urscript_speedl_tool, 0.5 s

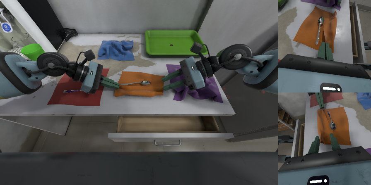R 107 317 247, -81 59 0, -1 0 100, 34. L -99 342 253, 78 62 5, 1 6 -100, 2. Base. Head 0 57. Camera 496, 0 84 54, 100 0 0

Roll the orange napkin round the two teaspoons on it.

speedl(in_tool([0.000, 0.000, 0.000, 0.00, 0.00, 0.00]), a=5) # right
rq_move(176) # right
speedl(in_tool([0.024, 0.018, -0.020, 0.08, 0.00, 0.10]), a=5) # left
rq_move(255) # left
set_base([0.000, 0.000, 0.000])
set_head([0.00, 0.00])
